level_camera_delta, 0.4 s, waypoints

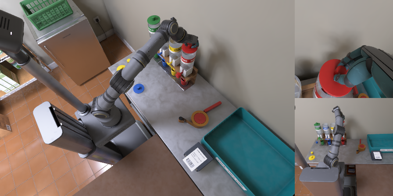R 152 685 651, 6 94 33, 98 0 -17, 16, tips 13 22 104, 19 50 105, 3 51 105. Base. Camera 1082, -11 89 45, 99 12 0

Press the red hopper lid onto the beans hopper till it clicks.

R500518502499500500485t503526490i498484493m500491496 B500500500
